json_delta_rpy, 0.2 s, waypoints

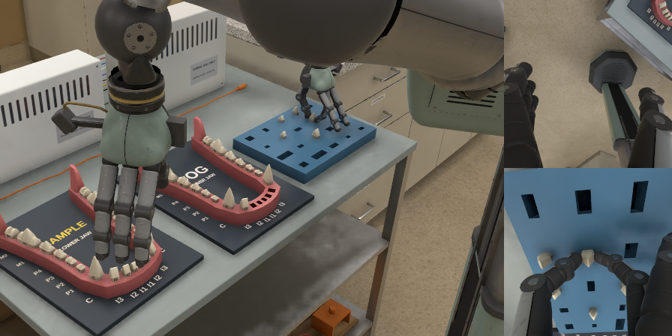R 286 -662 50, 0 0 -100, -86 50 0, 14, tips 0 -16 145, 23 93 137, 0 15 147, -23 95 135. L 425 316 403, 0 0 -100, 0 -100 0, 126, tips 0 76 145, 23 -74 147, 0 -74 147, -23 -74 147. Base. Camera 203 929 882, 13 -83 -54, -98 -18 5

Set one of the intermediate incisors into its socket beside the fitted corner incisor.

{"right": {"position": {"x": 0.2, "y": 0.3, "z": 9.2}, "grip": 0.00, "thumb": {"thumb_x": 0.0, "thumb_y": 1.9, "thumb_z": -0.6}, "index": {"index_x": 0.0, "index_y": 4.6, "index_z": -3.9}, "middle": {"middle_x": 0.0, "middle_y": -3.9, "middle_z": -1.5}, "ring": {"ring_x": 0.0, "ring_y": 0.3, "ring_z": -0.2}}, "left": {"position": {"x": -0.1, "y": 0.1, "z": 0.1}, "rotation": {"roll": 0.0, "pitch": -0.1, "yaw": 0.0}}, "base": {"forward": 0.0, "left": -0.1, "turn_left": 0.0}}
